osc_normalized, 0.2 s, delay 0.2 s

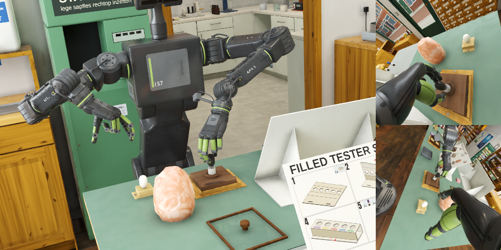R 411 -291 205, 0 0 -100, 32 95 1, 96, tips 16 -12 123, 24 105 124, 6 106 125, -10 40 66, -21 39 60. L 472 5 99, 0 0 -100, -63 78 0, 34, tips 15 -22 124, 24 -71 125, 6 -72 126, -10 -41 66, -22 -40 59. Base. Camera 1752 -447 676, -91 27 -32, 32 94 -10

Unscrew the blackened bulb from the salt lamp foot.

[0.001, -0.002, -0.001, 0.000, 0.000, 0.000, -1.00, 0.000, 0.000, 0.000, 0.000, 0.000, 0.000, 0.000, 0.000, 0.000, 0.000, 0.000, 0.000, 0.000, 0.000, 0.000, 0.004, -0.002, 0.003, 0.001, -0.012, -0.361, 0.30, 0.000, 0.000, 0.000, 0.000, 0.000, 0.000, 0.000, 0.000, 0.000, 0.000, 0.000, 0.000, 0.000, 0.000, 0.000, 0.000, 0.000, 0.000]
